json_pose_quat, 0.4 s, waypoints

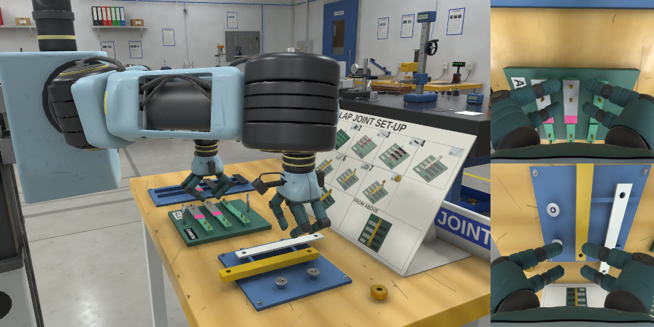R 406 -234 86, 0 0 -100, 9 100 0, 22, tips 19 -19 109, 19 19 109, -19 19 109, -19 -19 109. L 381 145 35, -1 0 -100, 100 -8 -1, 27, tips 19 22 109, 19 -22 109, -19 -22 109, -19 22 109. Base. Camera 6 -778 425, 45 85 -28, 88 -48 -2
{"right": {"position": [0.406, -0.234, 0.086], "rotation": [0.000, -0.044, -0.999, 0.000], "gripper": 0.022, "thumb": [0.019, -0.019, 0.109], "index": [0.019, 0.019, 0.109], "middle": [-0.019, 0.019, 0.109], "ring": [-0.019, -0.019, 0.109]}, "left": {"position": [0.381, 0.145, 0.035], "rotation": [0.005, -0.736, -0.677, 0.002], "gripper": 0.027, "thumb": [0.019, 0.022, 0.109], "index": [0.019, -0.022, 0.109], "middle": [-0.019, -0.022, 0.109], "ring": [-0.019, 0.022, 0.109]}, "base": [0.000, 0.000, 0.000]}

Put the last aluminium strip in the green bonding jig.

{"right": {"position": [0.406, -0.233, 0.087], "rotation": [0.000, -0.044, -0.999, 0.001]}, "left": {"position": [0.404, 0.313, 0.041], "rotation": [0.005, -0.736, -0.677, 0.000], "gripper": 0.028}}
